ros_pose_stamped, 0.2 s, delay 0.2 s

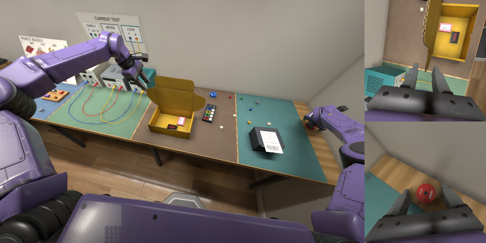R 627 -715 877, 36 -55 -75, -83 -55 0, 77. L 622 257 1072, 19 -30 -94, -97 11 -23, 36. Base. Camera 124 8 1462, 59 7 -81, 12 -99 0
right_pose: {position: {x: 0.6266, y: -0.7146, z: 0.8768}, orientation: {x: 0.826, y: -0.442, z: 0.308, w: 0.167}}
right_gripper: {position: 0.0770}
left_pose: {position: {x: 0.6223, y: 0.2569, z: 1.0721}, orientation: {x: 0.644, y: -0.743, z: 0.177, w: 0.029}}
left_gripper: {position: 0.0362}
base: {forward: 0.0000, left: 0.0000, turn_left: 0.000}

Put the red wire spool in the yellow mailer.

right_pose: {position: {x: 0.6270, y: -0.7159, z: 0.8722}, orientation: {x: 0.826, y: -0.441, z: 0.309, w: 0.167}}
left_pose: {position: {x: 0.6219, y: 0.2573, z: 1.0722}, orientation: {x: 0.644, y: -0.743, z: 0.177, w: 0.029}}
